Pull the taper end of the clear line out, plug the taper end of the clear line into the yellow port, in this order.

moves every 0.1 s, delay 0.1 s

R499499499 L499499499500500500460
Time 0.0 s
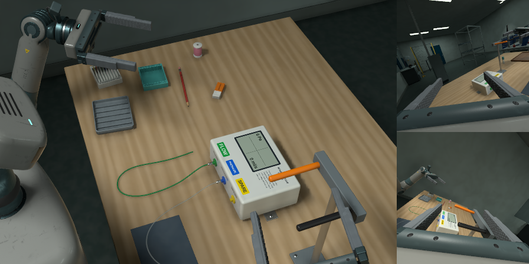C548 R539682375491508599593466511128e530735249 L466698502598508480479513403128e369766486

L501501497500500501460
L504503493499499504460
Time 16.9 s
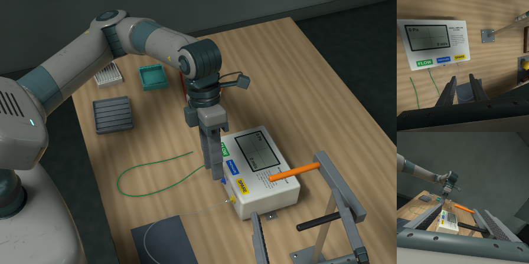C548 R540682375491508599593466511128e530735248 L508730429512594468532466412040e446695510

hold
hold
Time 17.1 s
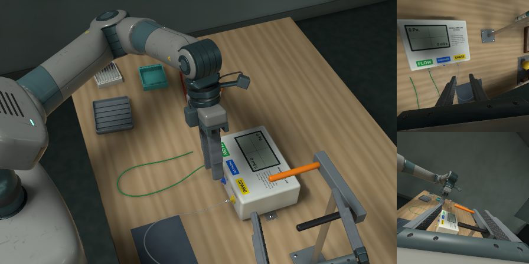C548 R540682375491508599593466511128e530735248 L508730429512594468532466412040e446695510

hold
hold
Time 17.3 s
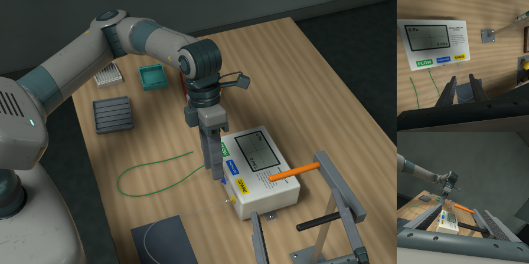C548 R540682375491508599593466511128e530735248 L508730429512594468532466412040e446695510

hold
hold
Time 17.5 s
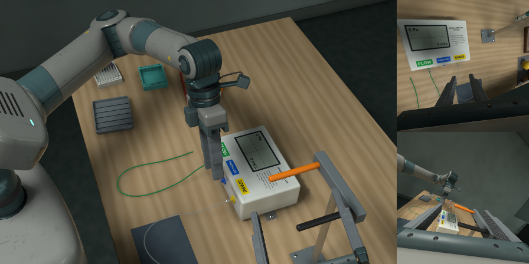C548 R540682375491508599593466511128e530735248 L508730429512594468532466412040e446695510

done
